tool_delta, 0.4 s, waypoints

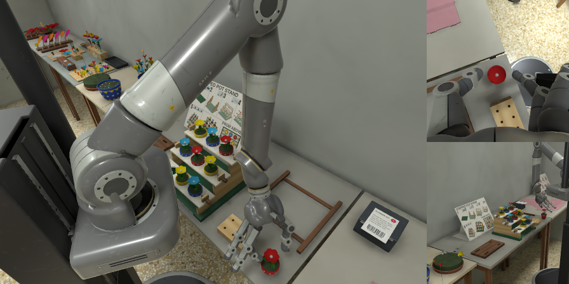R 126 727 380, 17 87 -47, -94 0 -33, 63, tips 0 -44 176, 30 125 157, 0 42 178, -30 125 157. Base. Camera 856, -4 63 78, 100 6 0

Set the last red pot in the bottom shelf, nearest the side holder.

R493499510500500500504t500497500i500500500m500503500r500500500 B500500500
